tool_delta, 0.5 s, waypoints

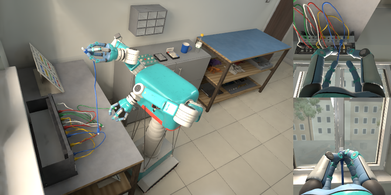R -177 476 807, -85 -28 -45, -50 68 53, 2, tips 0 -1 120, 7 0 123, 0 14 122, -16 0 122. L -56 885 818, -62 71 -33, 78 51 -37, 35, tips 0 24 123, 25 0 123, 0 -24 123, -24 0 123. Base. Camera 1164, 10 66 75, 99 -14 0

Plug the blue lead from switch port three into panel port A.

R500500500500500500498t500513491i474500479m500475483r526500483 L521532589498506530501t500500500i500500500m500500500r499500500
